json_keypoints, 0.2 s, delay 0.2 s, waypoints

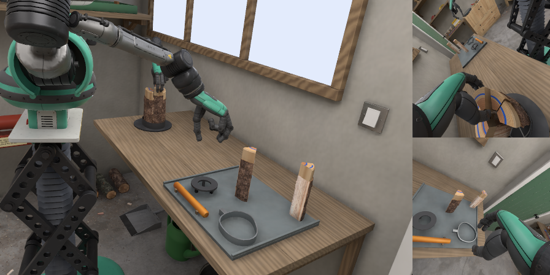R 415 -324 297, 1 -2 -100, 99 -11 1, 42, tips 15 18 125, 24 75 126, 7 75 125, -10 40 66, -21 39 60. L 398 485 215, 4 0 -100, -14 99 0, 51, tips 15 -14 124, 24 -79 125, 7 -80 125, -10 -42 56, -22 -42 51. Base. Camera 131 -1126 643, 30 88 -38, 95 -28 11
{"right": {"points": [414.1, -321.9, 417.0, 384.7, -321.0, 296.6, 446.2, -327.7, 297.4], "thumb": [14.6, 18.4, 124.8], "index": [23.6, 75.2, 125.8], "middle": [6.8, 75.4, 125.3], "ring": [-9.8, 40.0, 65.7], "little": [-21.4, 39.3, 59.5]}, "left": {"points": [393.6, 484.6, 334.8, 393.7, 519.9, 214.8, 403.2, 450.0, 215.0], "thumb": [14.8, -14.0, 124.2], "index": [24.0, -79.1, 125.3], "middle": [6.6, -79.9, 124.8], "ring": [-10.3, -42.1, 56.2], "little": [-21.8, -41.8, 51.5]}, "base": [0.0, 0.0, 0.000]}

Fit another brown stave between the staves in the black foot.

{"right": {"points": [414.0, -322.1, 416.9, 384.2, -321.1, 296.6, 446.3, -327.9, 297.4], "thumb": [14.7, 18.5, 124.8], "index": [24.6, 75.6, 125.8], "middle": [6.8, 75.2, 125.2], "ring": [-9.8, 40.0, 65.3], "little": [-20.9, 39.3, 59.0]}, "left": {"points": [393.5, 484.6, 324.8, 394.7, 512.6, 204.8, 402.2, 457.3, 205.0], "thumb": [16.0, -32.4, 121.2], "index": [22.8, -68.6, 123.6], "middle": [6.4, -69.5, 122.8], "ring": [-10.1, -41.9, 56.4], "little": [-21.4, -41.8, 51.4]}, "base": [0.3, -0.4, 0.001]}
